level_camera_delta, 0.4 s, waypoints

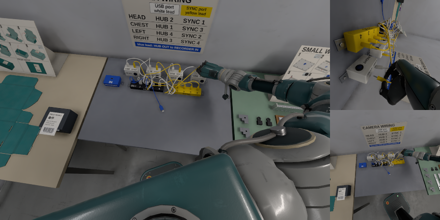R 216 634 548, -1 47 88, -100 -3 0, 0, tips 18 35 107, 18 56 109, 7 45 63, -10 43 56, -22 42 50. Base. Head -18 65. Camera 742, 0 91 41, 100 0 0

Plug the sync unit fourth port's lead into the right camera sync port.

R502503500503501500501t501508496i502491495m500500500r500500500l500500500 B500500500
